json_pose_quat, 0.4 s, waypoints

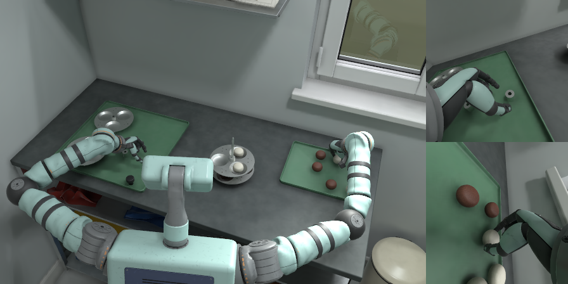R 689 -509 27, 18 -24 -95, 80 61 0, 19, tips 13 16 104, 13 60 105, 6 36 60. L 593 217 54, 0 -47 -88, -100 1 0, 27, tips 13 -12 104, 13 -66 105, 6 -37 62. Base. Camera -476 -177 1155, 73 9 -68, 12 -99 0
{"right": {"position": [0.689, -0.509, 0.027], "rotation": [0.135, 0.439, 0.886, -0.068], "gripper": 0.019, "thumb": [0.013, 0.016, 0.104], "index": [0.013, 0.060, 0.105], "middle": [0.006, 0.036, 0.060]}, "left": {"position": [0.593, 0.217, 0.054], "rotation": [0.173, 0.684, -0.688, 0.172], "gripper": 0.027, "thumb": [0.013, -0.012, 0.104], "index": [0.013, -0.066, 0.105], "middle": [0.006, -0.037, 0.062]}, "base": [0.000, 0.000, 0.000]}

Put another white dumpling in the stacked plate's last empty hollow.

{"right": {"position": [0.690, -0.508, 0.043], "rotation": [0.134, 0.439, 0.886, -0.069], "gripper": 0.002, "thumb": [0.014, 0.026, 0.103], "index": [0.014, 0.051, 0.103], "middle": [0.006, 0.036, 0.056]}, "left": {"index": [0.013, -0.067, 0.105]}}
